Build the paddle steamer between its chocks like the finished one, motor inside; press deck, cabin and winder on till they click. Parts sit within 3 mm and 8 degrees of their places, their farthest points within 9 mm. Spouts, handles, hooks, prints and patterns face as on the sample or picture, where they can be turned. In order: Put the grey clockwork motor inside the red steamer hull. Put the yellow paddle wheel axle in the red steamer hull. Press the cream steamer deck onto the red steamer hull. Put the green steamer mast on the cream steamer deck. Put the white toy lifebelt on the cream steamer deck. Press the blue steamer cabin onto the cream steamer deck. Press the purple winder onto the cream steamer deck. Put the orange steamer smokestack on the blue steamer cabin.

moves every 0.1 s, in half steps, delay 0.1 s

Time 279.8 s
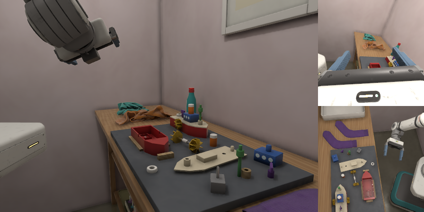C510 R456487392492513599592462512110e405410358

hold
R500502500
R502508501496500499500
R506522502490500497500
R510536501483500495500
R516552500476500496500
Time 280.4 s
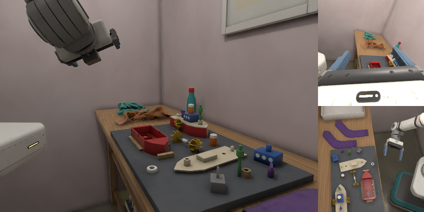C510 R456489392492516598591462514110e405410358

R521566499471500492500
R524580494465500491500
R528590487458500487500
R532596480453498483500
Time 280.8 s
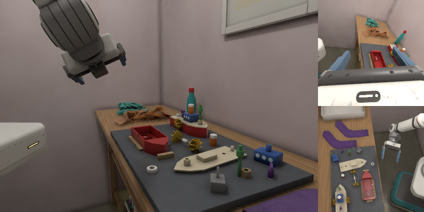C510 R460502392493535593589461521110e409411358

R537602471449496480500
R544604460444494477500
R550600451441492474500
R558592445440490469500
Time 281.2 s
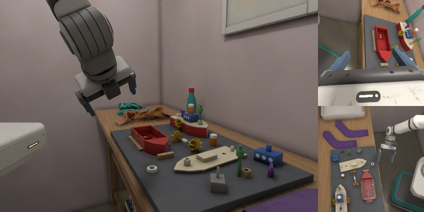C510 R467521387497561579584459535110e413413359

R567584437439488467500
R576572434439486465500
R582556433440484461500
R590538435441482459500
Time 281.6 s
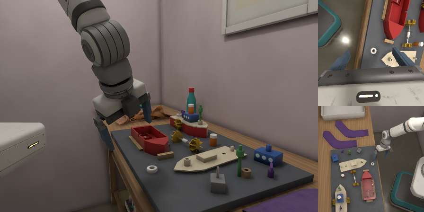C510 R481541374511590543569462562110e419416361

R593522440443482458500
R594508451447482459500
R593494461451482460500
R591482471455482459500
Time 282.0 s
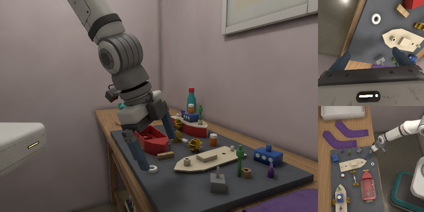C510 R500547362535593509550473583110e424418365

R584474481459482462500
R575470489462484463500
R567466497468486466500
R555466503474488472500
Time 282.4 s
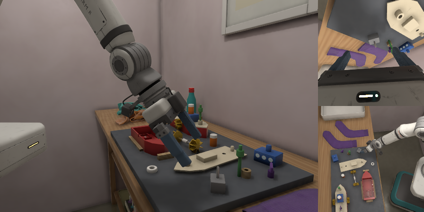C510 R518542358559580489533488594110e429421368

R545470504479488478500
R534476505484490481500
R522482504489494487500
R512490503494498492500
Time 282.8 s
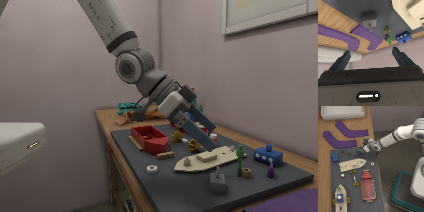C510 R528536358573566483524498597110e431422370

R504496501
hold
hold
R493502502
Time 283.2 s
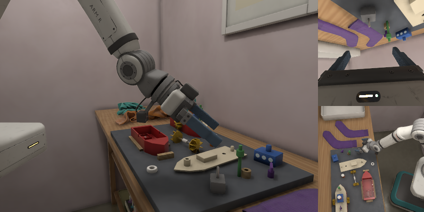C510 R529535359575563482523500597110e431423371

R489510503
R487532503
R489556501
R496568501
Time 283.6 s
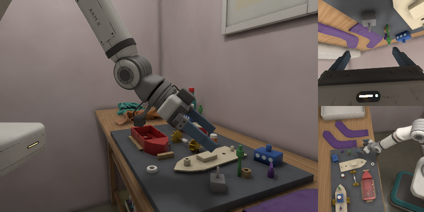C510 R527540359575563482523500597110e432424371

R502562501500500500460
R506544500500500500460
R507528498500500500460
R505512497500500500460
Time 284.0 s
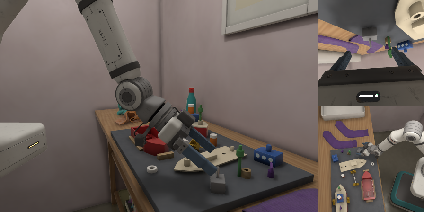C510 R528551359575563482523500597101e441431370

R501504498500500500460
R500498500500500500460
R498498499500500500460
R500498500500500500460
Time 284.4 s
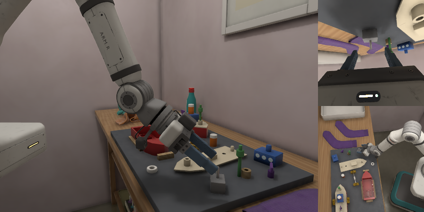C510 R528552359575563482523500597065e442432370

R500500500500500500461
hold
hold
hold
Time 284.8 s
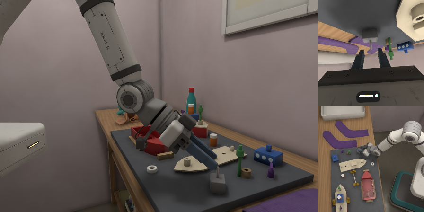C510 R528552359575563482523500597029e442432370

R504506499
R509516498
R513524497
R514526495502500501500
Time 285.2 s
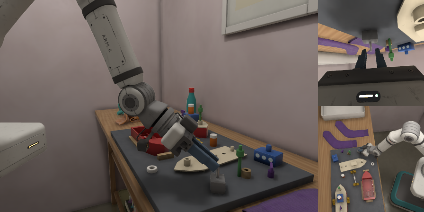C510 R529553359575563482523500597022e443433370

R511520497
R507516498
hold
hold
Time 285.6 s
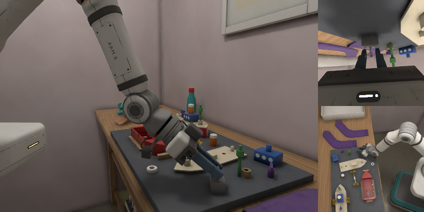C510 R532558358575564483523499597022e447437369

hold
R500500500500500500478
R500500500
hold
hold
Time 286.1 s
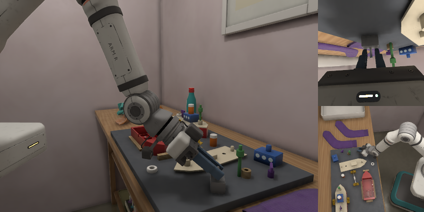C510 R532558358575564483523499597014e447437369

hold
hold
R499492502
R498482501
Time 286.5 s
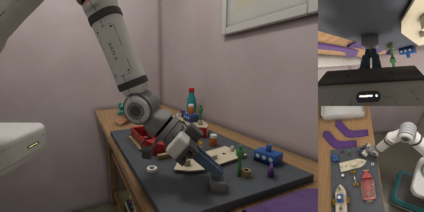C510 R532558358575564483523499597005e447437369

R491466516500498500500
R481452538500492500500
R468448564500486500500
R457456584500484500500
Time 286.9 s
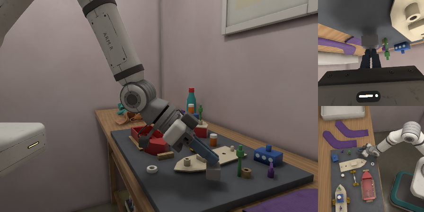C510 R529551363576564485519500598005e443433371

R449468596500482500500
R448476602500480500500
R448484602500478500500
R447488604500478500500
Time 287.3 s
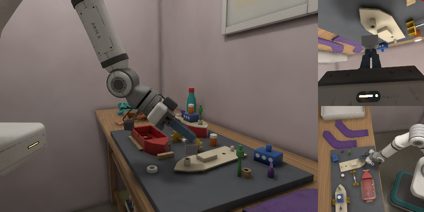C510 R520545380577564494508500600005e433425379

R447494604500478500500
R447496604500478500500
R447498604500478500500
R445502603500478500500
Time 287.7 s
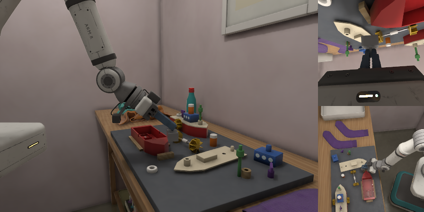C510 R509543401577564505493500600005e427421388

R445506603500478500500
R445510603502478501500
R448512602502480501500
R446516601500480500500
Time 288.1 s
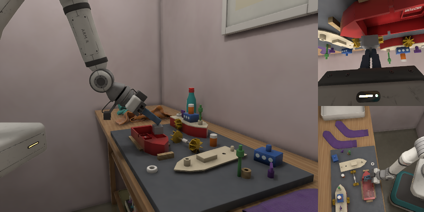C510 R496544425575564519476500597005e423421397

R449522596500480500500
R454528585500482500500
R467530561502486501500
R480530534
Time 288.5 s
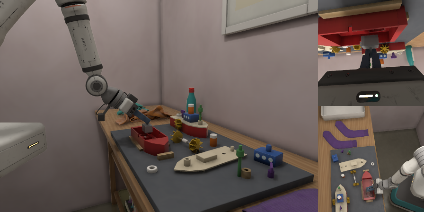C510 R486549444572564528464500593005e421423409

R492520512500496500500
hold
R500500500
hold
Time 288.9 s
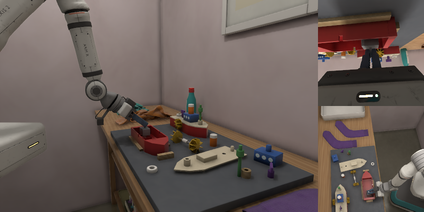C510 R484553446571564530461500592005e422427413

hold
R500502500
R500506500
R500510500
R500510500
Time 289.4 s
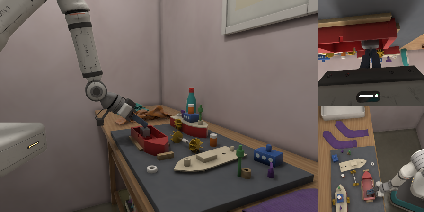C510 R484554446571564530461500592005e423427413

R500510500
R500510500
R500508500
R500506500
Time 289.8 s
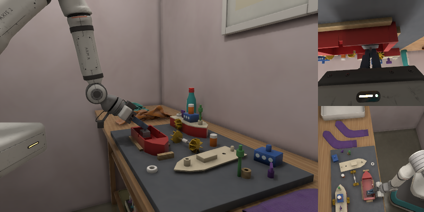C510 R484556447571564530461500592005e424429414

hold
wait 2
R500500500500500500515
hold
hold
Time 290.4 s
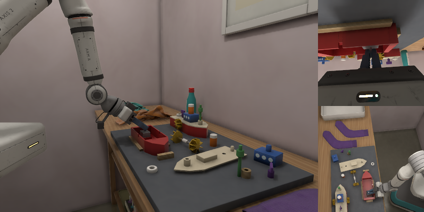C510 R484557447571564530461500592005e425429415

hold
hold
hold
R499494498
R493484496
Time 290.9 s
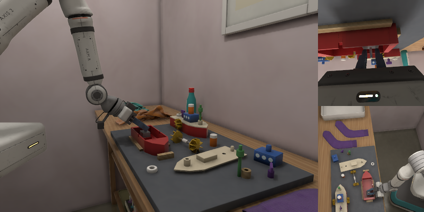C510 R484557447571564530461500592020e425429415

R490470491500506500500
R493456486500516500500
R505454481500528500500
R516464479500534500500
